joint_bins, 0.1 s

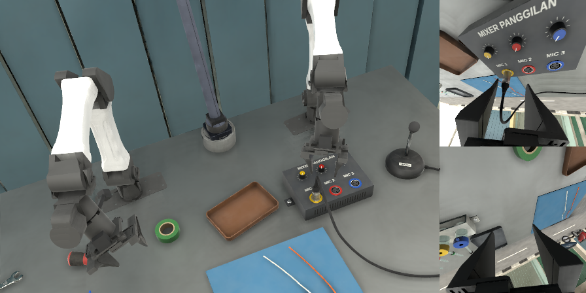R joints -23 -6 112 57 64 -16, 337 -349 125, 42 29 -86, -3 95 31, 75. L joints 26 -11 121 40 84 -9, 327 154 103, 39 -32 -86, 61 79 -2, 54. Camera 994 -295 1035, -67 20 -71, 40 91 -12

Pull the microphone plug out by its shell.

128 128 128 128 128 128 255 128 128 128 127 128 127 184
